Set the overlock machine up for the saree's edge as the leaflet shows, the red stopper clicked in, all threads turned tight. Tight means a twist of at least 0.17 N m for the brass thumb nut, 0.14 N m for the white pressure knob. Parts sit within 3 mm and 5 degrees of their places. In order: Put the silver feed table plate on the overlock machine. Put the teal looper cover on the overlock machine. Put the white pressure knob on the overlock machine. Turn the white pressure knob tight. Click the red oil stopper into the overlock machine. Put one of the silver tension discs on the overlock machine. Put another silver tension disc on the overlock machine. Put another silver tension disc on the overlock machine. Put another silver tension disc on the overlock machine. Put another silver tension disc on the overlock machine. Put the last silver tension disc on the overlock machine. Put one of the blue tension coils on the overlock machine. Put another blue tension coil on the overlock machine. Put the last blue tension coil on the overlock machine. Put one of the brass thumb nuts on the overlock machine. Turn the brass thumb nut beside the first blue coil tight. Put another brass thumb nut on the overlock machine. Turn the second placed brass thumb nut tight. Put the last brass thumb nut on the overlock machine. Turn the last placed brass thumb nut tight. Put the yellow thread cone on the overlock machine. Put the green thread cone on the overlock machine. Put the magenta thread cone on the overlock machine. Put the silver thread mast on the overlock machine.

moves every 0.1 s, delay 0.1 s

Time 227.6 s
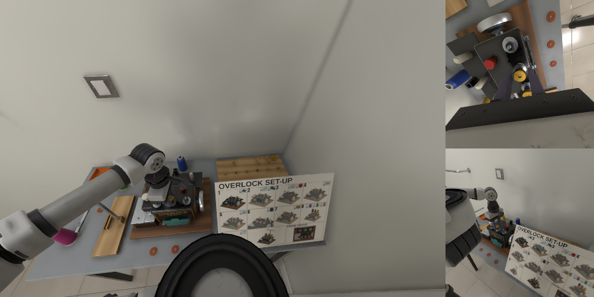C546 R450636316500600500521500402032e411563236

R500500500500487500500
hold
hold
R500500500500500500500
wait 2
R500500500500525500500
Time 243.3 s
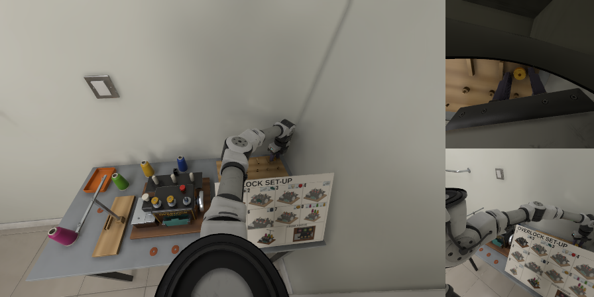C546 R573676399500600500585500552035e510595338

R500500500500500500465
hold
hold
hold
hold
hold
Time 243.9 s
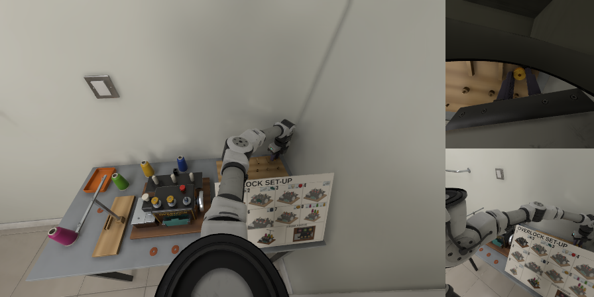C546 R573676399500600500585500552024e511595338

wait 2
R499487499
R496474496500497500500
R484469488500482499500
R471473479500467499500
R464475474499460499500
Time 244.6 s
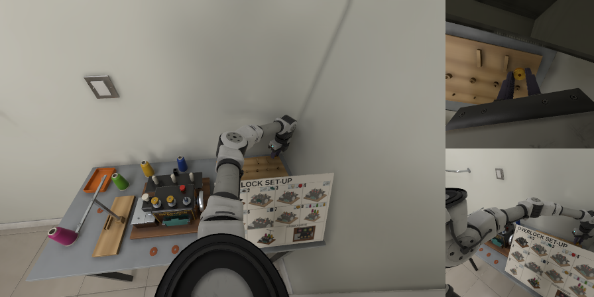C546 R568666396501600501575499566024e496588340

R463475472499458500500e447488496
R463475472499457500500e450488493
R462476472499457500500e452486490
R462476472499458499500e454483488
R463475473499458499500
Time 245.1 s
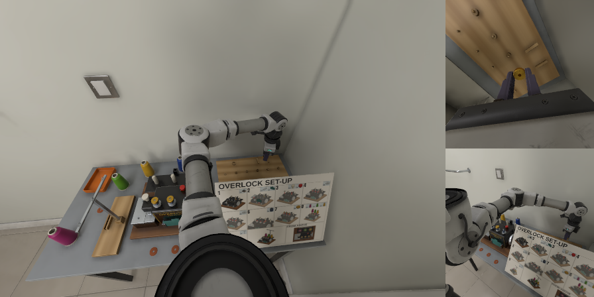C546 R547651380501600501500499600024e469580335

R463476472499457500500
R463474473499457500500
R462475472499458500500
R462475473499458500500
R463475473499457500500e462485472
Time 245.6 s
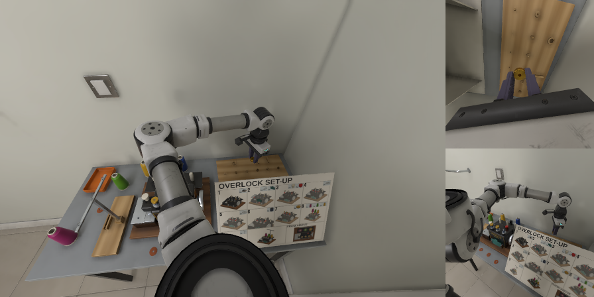C546 R529638366500600501436499577024e448570324

R463475473499457500500
R463475473499458500500
R463475473499458500500
R463475473500457499500
R462474473500457499500
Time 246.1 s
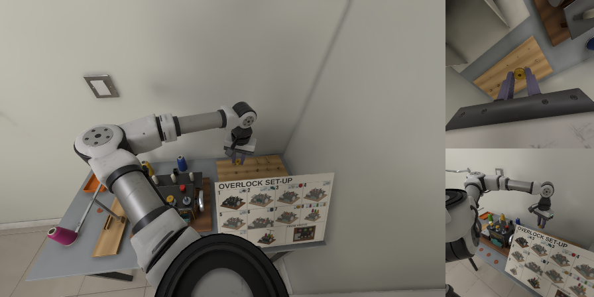C546 R510625351500600501400500510024e430561305

R462474473499458500500
R463475473499458500500
R463475473499458500500e480481449
R463477473499458500500e483484448
R463490473499457500500
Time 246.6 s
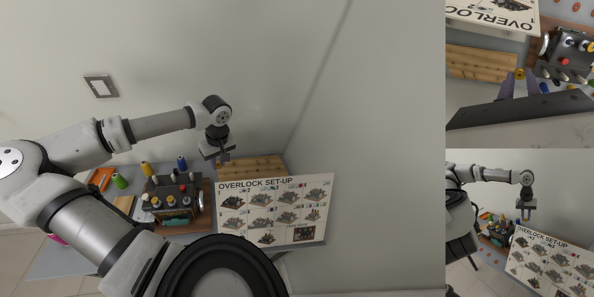C546 R490612336500600501422501437024e418550278

R464506474499457500500
R466522476499458499500
R469531478500459500500
R474533481500463500500
R478529483500468500500e497506473
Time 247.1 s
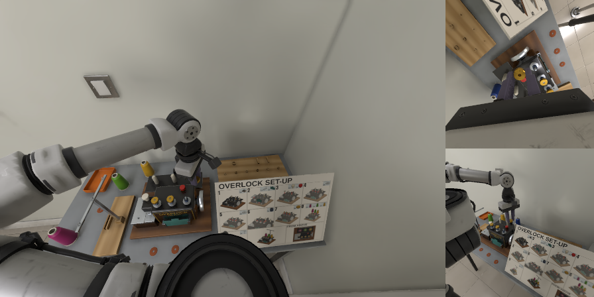C546 R472621323500600500489500401024e414549254

R483521487500476500500
R489513492500485500500
R495506496500493500500
hold
hold
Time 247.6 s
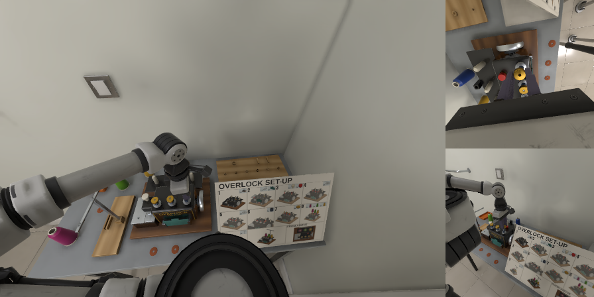C546 R466629318501600501520501402024e413551248

hold
R496504500
R493509499
R495510498
R498509499
R499508500
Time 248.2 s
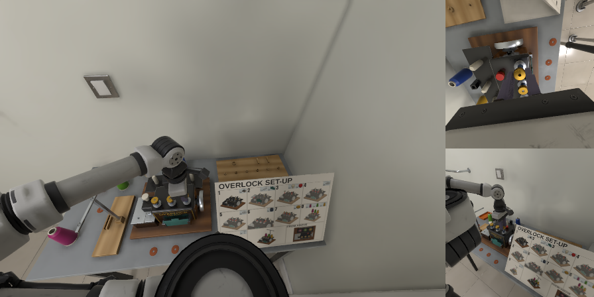C546 R464633318501600501520500402024e413553247

R500507500
R500504500
hold
hold
R500501501500523501500
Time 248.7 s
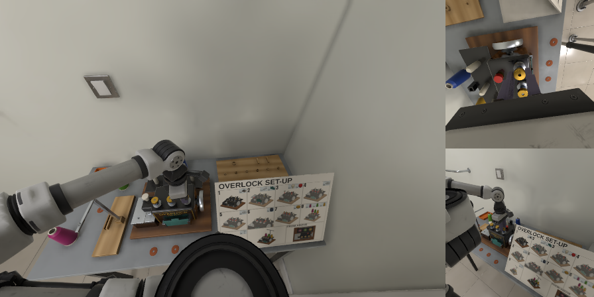C546 R464634318501600500520500402024e412554247

R500501501500546501500
R500501501501556500500
R500501501501557500500e497514499
R500501501501557500500
R501501501501557500500
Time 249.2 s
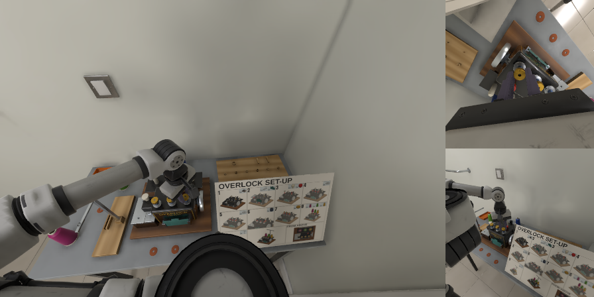C546 R464634318500600500432500426024e411558247

R501501501501557500500
R501501501501557500500
R501501501500558500500
R501501501500558500500e497512500
R501501500501557499500
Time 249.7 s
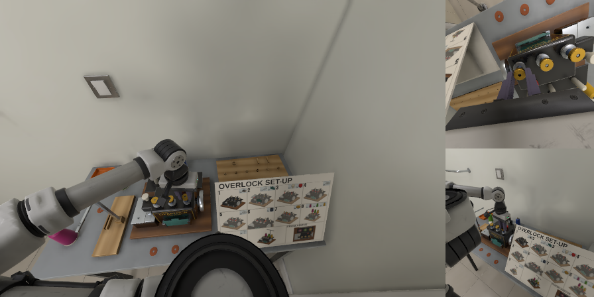C546 R464634318500600500405500532024e410562248

R501501500501557499500
R501501500500557500500
R501501500500557500500
R501502500500558500500
R501502500500558500500
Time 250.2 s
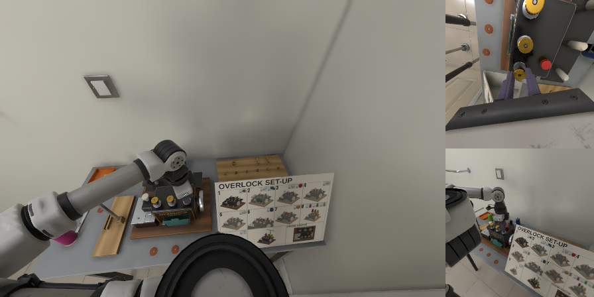C546 R464634318500600500469500595024e410566247

R501502500500557500500e499510501
R501502500500557500500
R501502500500557500500
R500502500500557500500
R500502500500558500500
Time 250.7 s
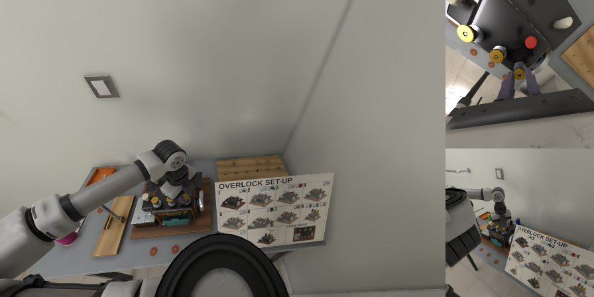C546 R464634318500600500567500575024e409569247

R500502500500558500500
R500502500500557500500e499510500
R500502501500557500500
R500502501500557500500
R500502501500553499510
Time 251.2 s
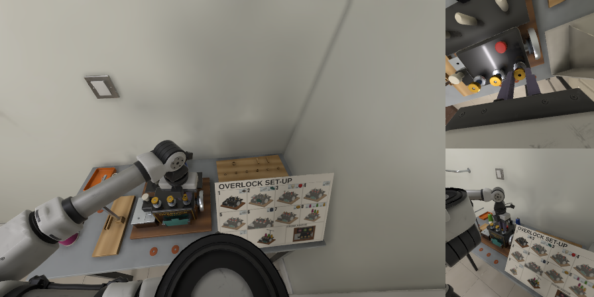C546 R464635318500600500598500480024e409572247

R500502501500534499508
R501502501500514500500
hold
hold
hold
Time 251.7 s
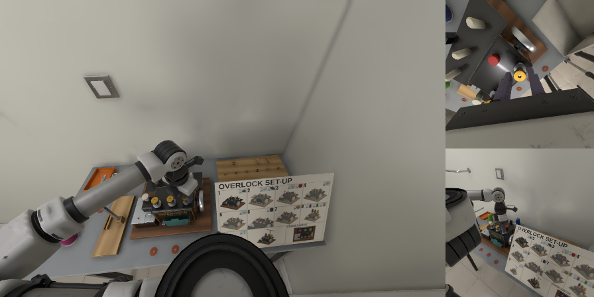C546 R464635318500600500587500451032e409573247

R500499499501496500500
R500500500500475500500
R500500500500452500500
R500500500500441500500
R500500500500440500500
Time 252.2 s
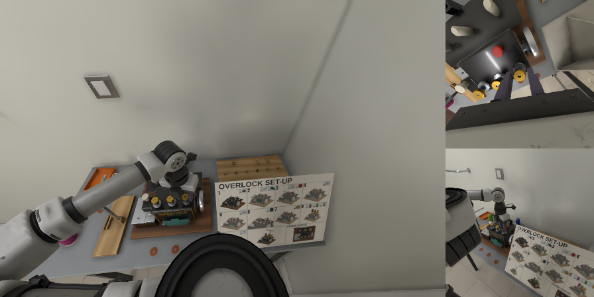C546 R464635318500600500600500507032e409571247

R500501500500440499500
R500501500500439499500e500500498
R500500500499439500500
R500500500499439500500
R500500500500439500500
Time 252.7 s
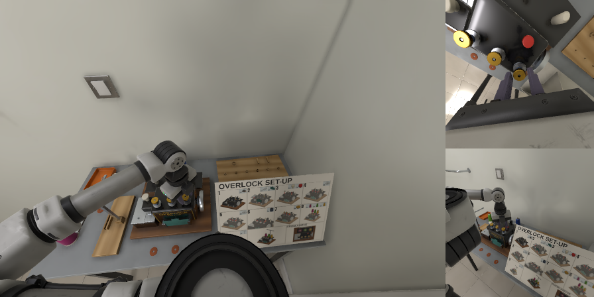C546 R464635318500600500527500596032e409569247

R499500500500439500500
R500500500500439500500
R500501500500440500500
R500500500500440500500
R500500500500439500500
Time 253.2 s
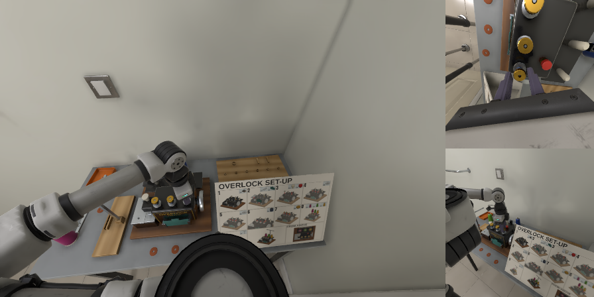C546 R464635318500600500433500574032e410565247

R500500500500439499500
R500500500500439499500e502496500
R500500500499439500500
R500500500500440500500
R500501500500440500500
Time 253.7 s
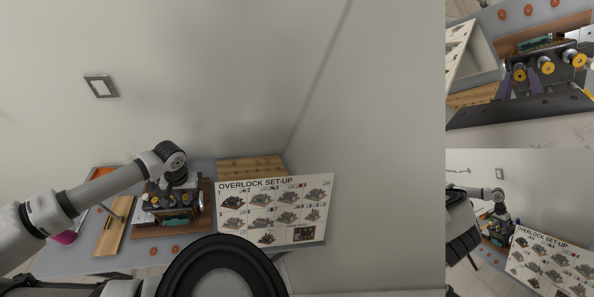C546 R464635318500600500404501472032e410561247

R500501500500439500500e501495501
R500500501499439500500
R500500501500439500500
R500500500500439500500
R500500499500443500468
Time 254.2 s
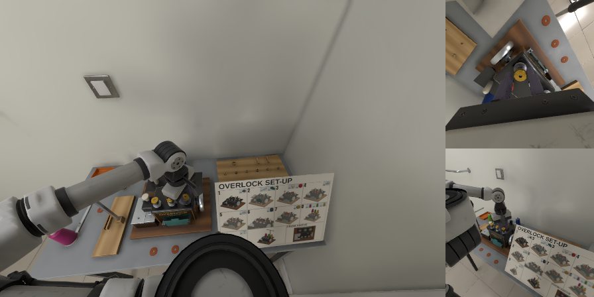C546 R464636318500600501484501401032e411557248

R500500500500464500500
hold
R500500500
hold
R500500501500500500500
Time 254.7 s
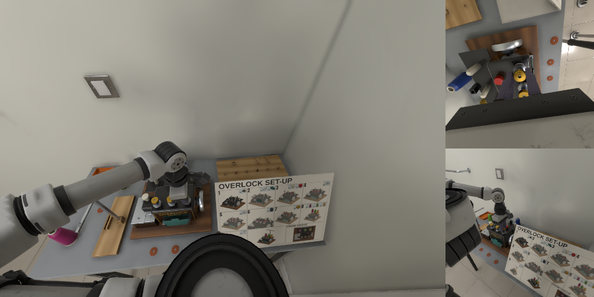C546 R464636318500600500516500401024e412556248

hold
hold
R500500501500523500500
R500500501500546500500
R500500501500556500500e497512499
R500500501500557500500
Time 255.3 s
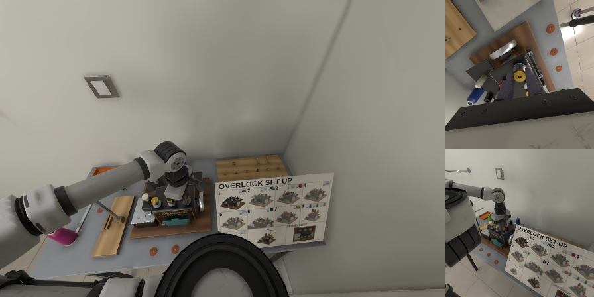C546 R464635318500600500464500407024e411558248

R500500501500557500500
R500500501501557500500
R500500501501557500500
R501500501500558500500
R501500501501557500500
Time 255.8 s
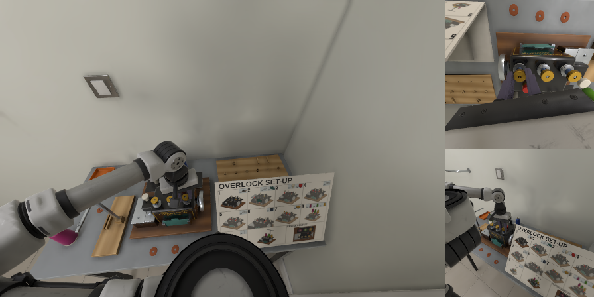C546 R464635318500600500400500495024e411562248

R501500501501557500500e498510499
R501500501500557500500
R501500501500557499500
R501500501501557499500
R501500501501556499500
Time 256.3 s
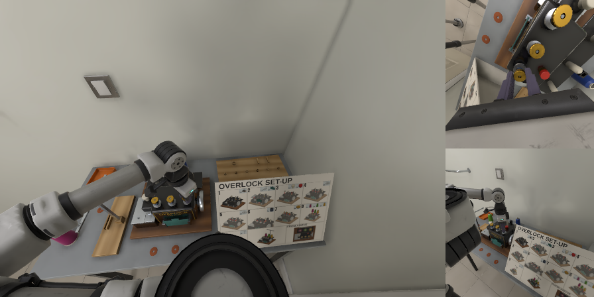C546 R464636318500600500436500577024e410565247

R501500501500556499500
R501500501500557500500
R501500501501557500500e499511500
R501500501501557499500
R501500501500557499500
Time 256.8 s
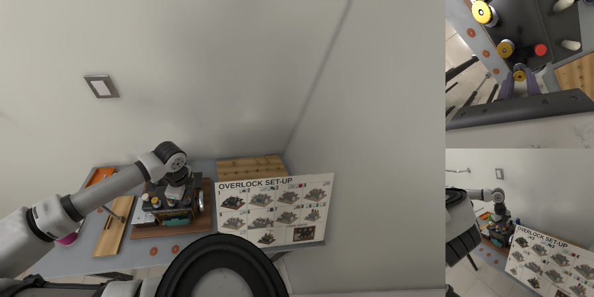C546 R464636318500600500534500594024e409569247

R501501501501557500500
R501501501501557500500
R501501501500557500500
R501501500500556499500
R501501500500556499500e499507498
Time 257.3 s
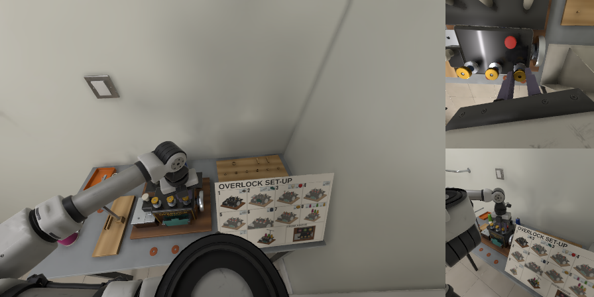C546 R464636318500600500600500508024e409570247

R501501500500557499500
R501501500500553499510
R501501500500533499508
R501501500500512499500
hold
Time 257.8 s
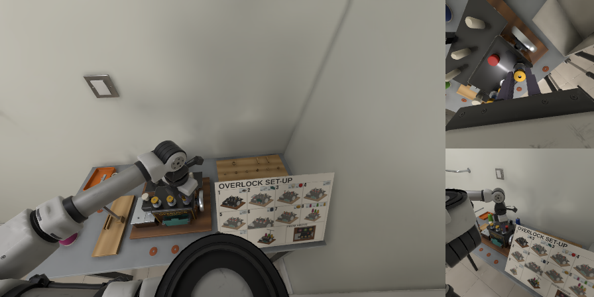C546 R464635318500600500586500449032e409572247

hold
hold
R500499500500496500500
R500499500500475500500
R500500500500453500500
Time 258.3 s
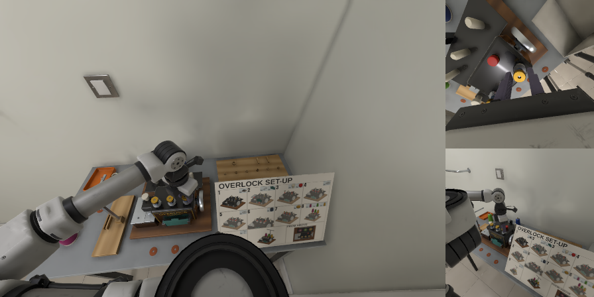C546 R464635318500600500596500472032e409571247

R500500500500442500500e500498499
R500500500500439500500
R500500500500439500500
R500500500499439500500
R500500500499439500500
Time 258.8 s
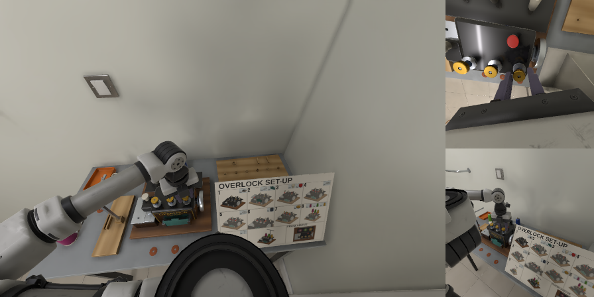C546 R464635318500600500567500574032e409569247

R500500501500440500500e500497500
R500500500500440500500
R500500500500439500500
R500500500500439500500
R500500500500439500500e500497499
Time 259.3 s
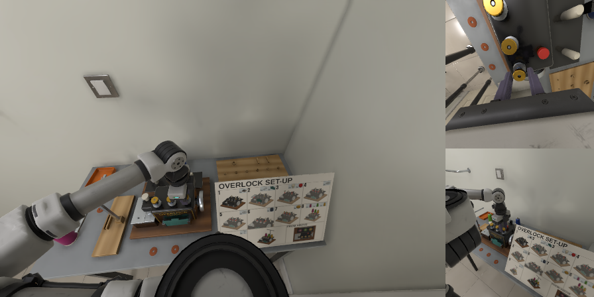C546 R464635318500600500463500593032e410566248

R500500500500439500500
R500500500500440500500
R500500500500440500500
R500500500500439500500
R500500500500439500500
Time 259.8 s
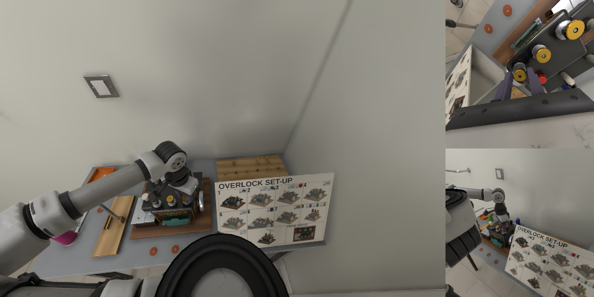C546 R464636318500600500402500518032e410564248

R500500500500440500500
R500500500500440499500e501496499
R500500500500439500500
R499500500500439500500
R500500500500439500500
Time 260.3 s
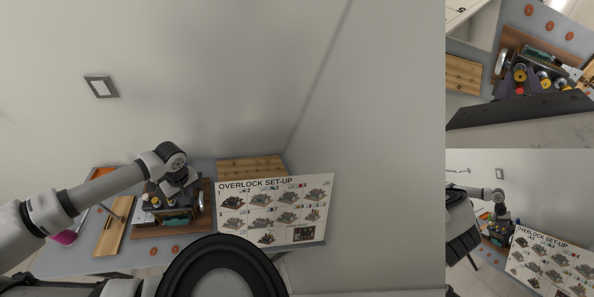C546 R464636318500600501450501413032e411560248

R500500500500439500500
R500500500499444500468
R500500500500465500500
R500500500500487500500e499503499
hold
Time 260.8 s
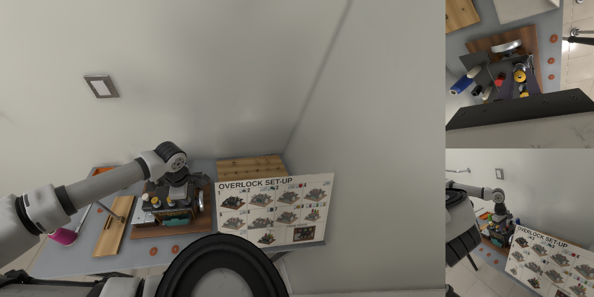C546 R464636318500600500513500401024e411557248

hold
R500500501500500500500
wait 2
R500500501500525500500
R500500501500550500500
R500500501500560500500
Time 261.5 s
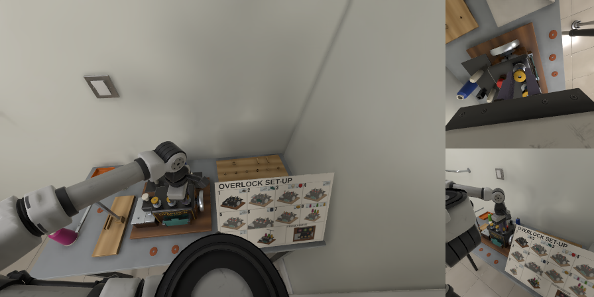C546 R464636318500600500468500405024e411559248

R500500501500561500500
R500500501500562500500
R500500501500562500500e497512499
R500500501501562500500
R501500501501561500500
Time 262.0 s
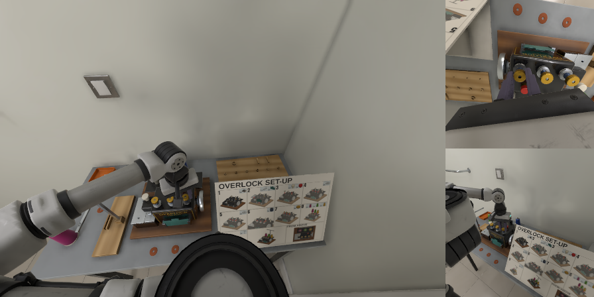C546 R464636318500600500401500488024e410563247

R501500501500561500500
R501500501500562500500
R501500501500562499500
R501500501501562499500
R501500501501562499500
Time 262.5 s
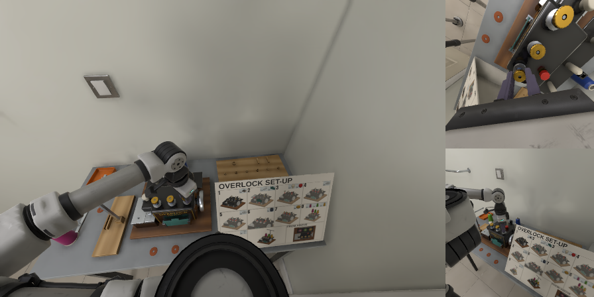C546 R464636318500600500445500584023e410566247

R501500501500562500500e498509500
R502500501500562500500
R502500501500562500500
R502500501500562499500
R502500501500562499500
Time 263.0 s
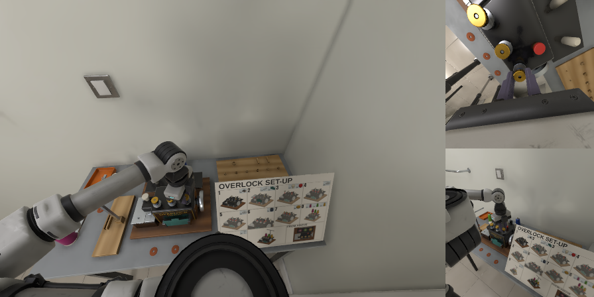C546 R464636318500600500542500591023e409569247

R502500501501562500500
R502500500501562500500e499509499
R501500500500561499500
R501500500500561499500
R501500500500562499500
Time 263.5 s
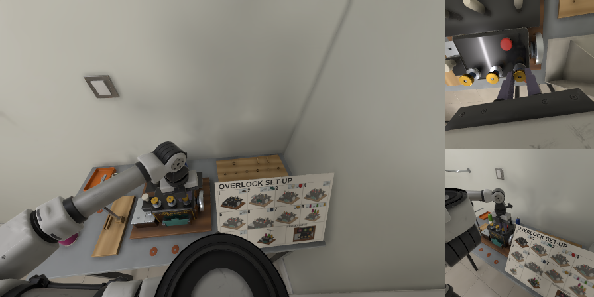C546 R464636318500600500600500502023e409572247

R501500500500557499510
R501500500500536499509
R501500500500514500500
hold
hold
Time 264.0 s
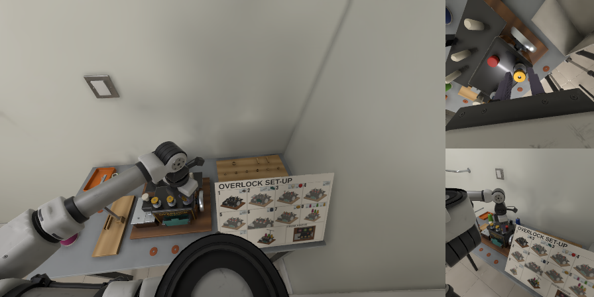C546 R464636318500600500586500449032e409572248

R500500500500499499500
R500500500500495499500
R500500500500475500500
R500500500500453500500
R500500500500442500500
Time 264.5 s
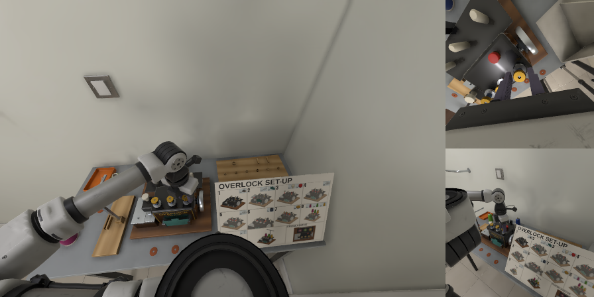C546 R464636318500600500600500493032e409571247

R500500500500440500500e500499500
R500500500500439500500
R500500500500439500500
R500500500500439499500
R500500500500439499500
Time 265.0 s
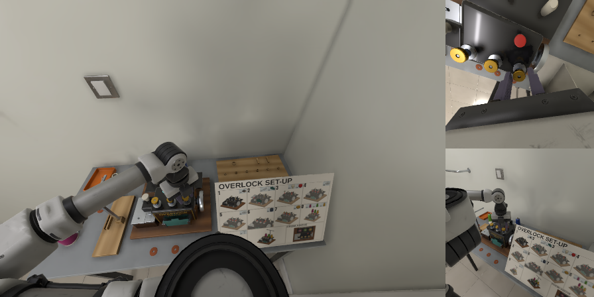C546 R464636318500600501550499587032e409570247

R500500500499439500500
R500500500499440500500
R500500500500440500500
R500500500500439500500
R500500500500439500500
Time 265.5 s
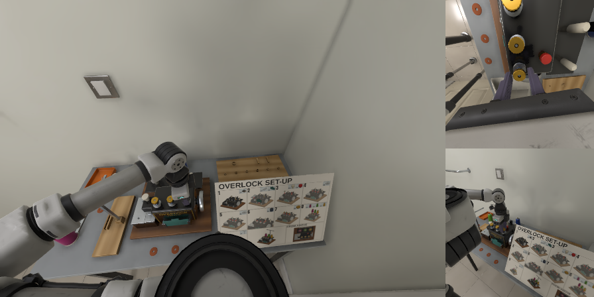C546 R464636318500600500443500583032e410567248

R500500500500440500500e500498499
R500500500500440500500
R500500500500439500500
R500500500500439500500
R500500500500439500500
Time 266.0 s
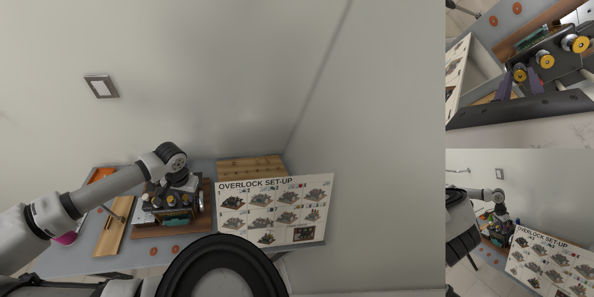C546 R464636318500600500401500485032e410564248

R499500500500440500500
R500500500500440499500
R500500500500439499500
R500500500499439500500
R500500500499439500500
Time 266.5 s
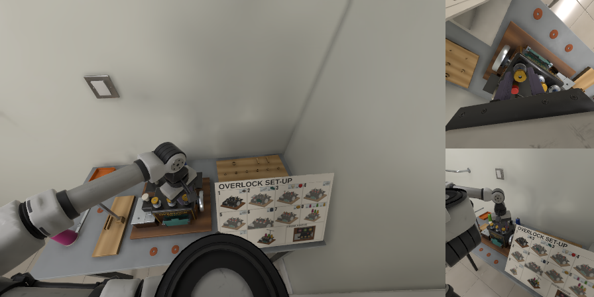C546 R464636318501600500460500409032e411560248

R500500500500444500467e502495501
R500500500500464500500
hold
hold
hold
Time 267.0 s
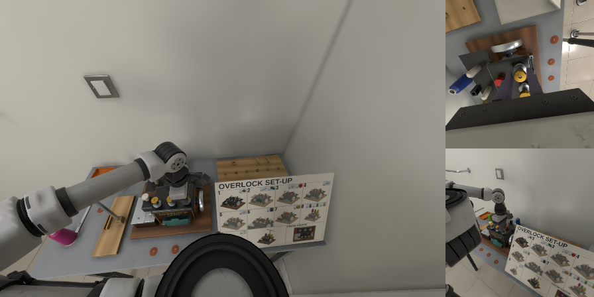C546 R464636318501600500513500401023e411558248

R500500501500500500500
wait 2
R500500501500525500500
R500500501500550500500
R500500501501560500500
R500500501501561500500e498510499
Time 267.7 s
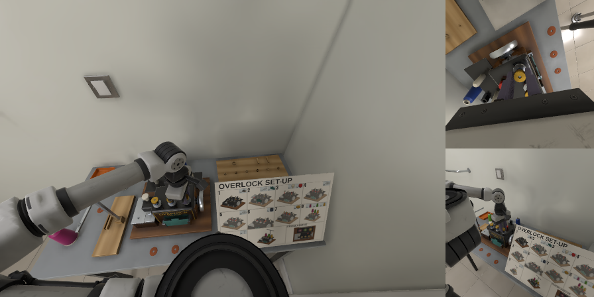C546 R464636318500600500457500409023e411560248

R500500501501562500500
R500500501501562500500
R500500502501561500500
R500500502501561500500e498509498
R501500502501561499500
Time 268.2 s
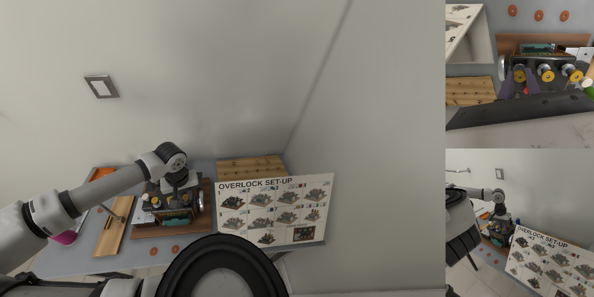C546 R464636318500600500401500488023e410564248

R501500502501562499500
R501500502501562499500
R501500502501561499500
R501500501501561499500e499510498
R502500501501562499500
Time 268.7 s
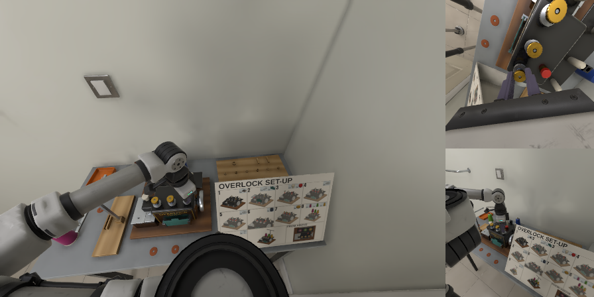C546 R464636318499600500445500584023e410567247

R502500501500562499500
R502500501500561499500
R502500501500561499500
R502500501500562499500
R502500500500562499500e499507499
